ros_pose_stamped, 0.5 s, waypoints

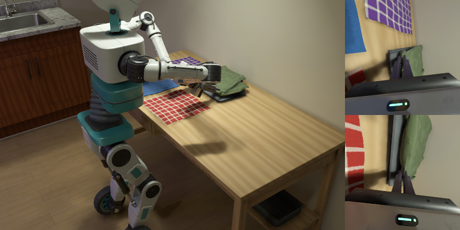R 590 -87 850, 85 3 -53, 53 1 85, 6. L 586 109 849, 83 20 -52, 52 1 85, 6. Base. Camera -517 -1447 1771, 44 73 -53, 85 -53 -2
right_pose: {position: {x: 0.5902, y: -0.0873, z: 0.8499}, orientation: {x: 0.610, y: 0.626, z: 0.352, w: 0.335}}
right_gripper: {position: 0.0062}
left_pose: {position: {x: 0.5861, y: 0.1088, z: 0.8495}, orientation: {x: 0.577, y: 0.652, z: 0.402, w: 0.284}}
left_gripper: {position: 0.0060}
base: {forward: 0.0000, left: 0.0000, turn_left: 0.000}

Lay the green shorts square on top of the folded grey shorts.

right_pose: {position: {x: 0.5828, y: -0.0880, z: 0.8451}, orientation: {x: 0.610, y: 0.626, z: 0.352, w: 0.335}}
right_gripper: {position: 0.0052}
left_pose: {position: {x: 0.5782, y: 0.1085, z: 0.8450}, orientation: {x: 0.578, y: 0.652, z: 0.401, w: 0.283}}
left_gripper: {position: 0.0073}
base: {forward: -0.0001, left: 0.0000, turn_left: 0.000}
